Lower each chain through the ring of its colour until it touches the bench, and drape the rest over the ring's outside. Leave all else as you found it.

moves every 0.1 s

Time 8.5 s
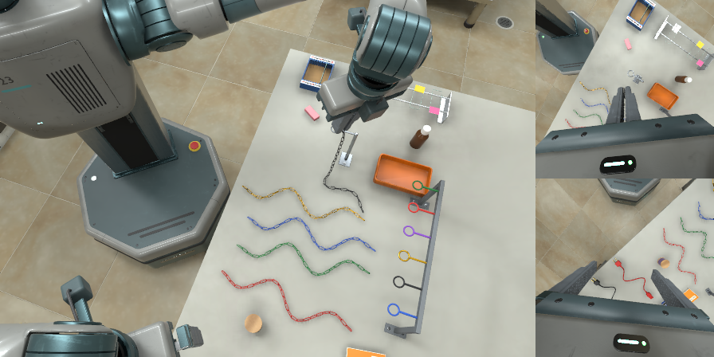C566 R455659243500600500593500536128e371604251 L533648341496598517592497539005e547607410

L522456468492496495500e489454489
L521457470491496494500e486452492
L520458471491496494500e484453493
L518461472491496494500e483456493
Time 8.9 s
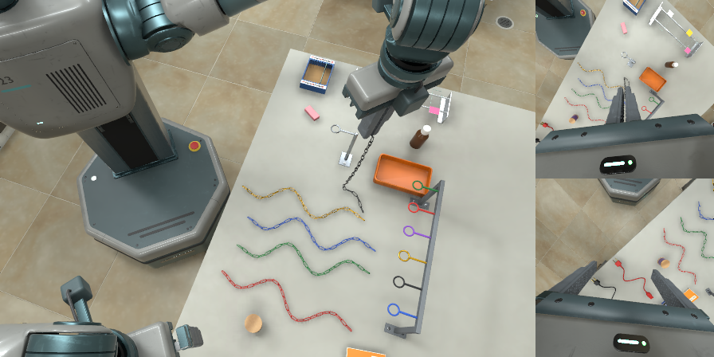C566 R455659242500600500593500536128e371604251 L541633330501600507590496544005e543591406

L516463473492496495500e482457492
L513465474492496495500e484465491
L510466475492496495500
L507466475492496495500
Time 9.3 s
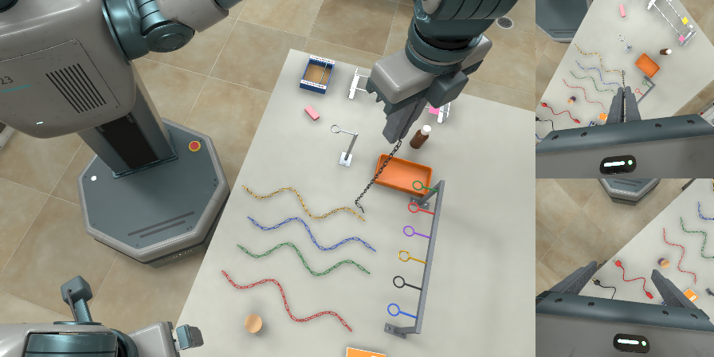C566 R455659243500600500593500536128e371604251 L546621321507600498587495549005e538578403

L505466474492496495500
L502466474492496495500
L499466475491496495500
L497465475491496495500
